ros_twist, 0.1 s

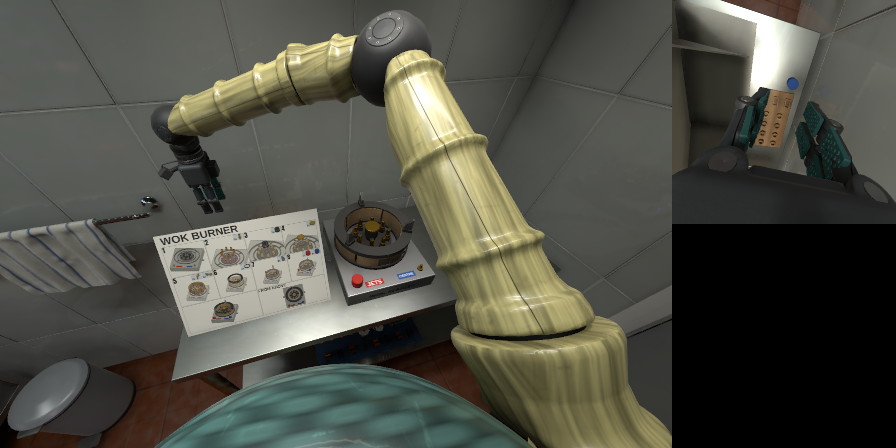R 726 269 257, 7 1 -100, 100 6 7, 47. Base. Camera 132 -13 679, 71 -11 -69, -16 -99 0

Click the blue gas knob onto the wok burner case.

twist: {linear: {x: 0.090, y: 0.005, z: -0.267}, angular: {x: 0.00, y: 0.00, z: 0.00}}
gripper: {position: 0.047}
cmd_vel: {linear: {x: 0.000, y: 0.000}, angular: {z: 0.00}}
